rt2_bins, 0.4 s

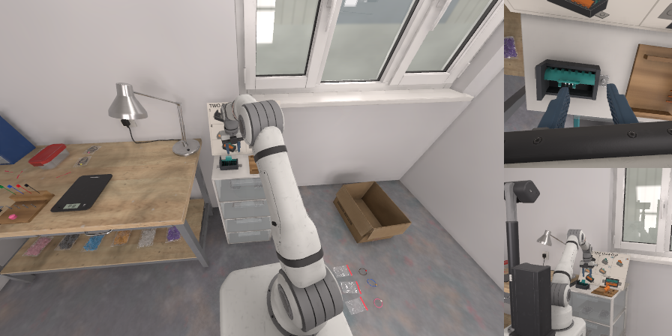R 720 122 985, 5 1 -100, 13 -99 0, 47. Camera 4 137 1551, 70 -11 -70, -16 -99 0

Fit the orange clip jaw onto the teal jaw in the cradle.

0 124 76 134 134 101 215 147
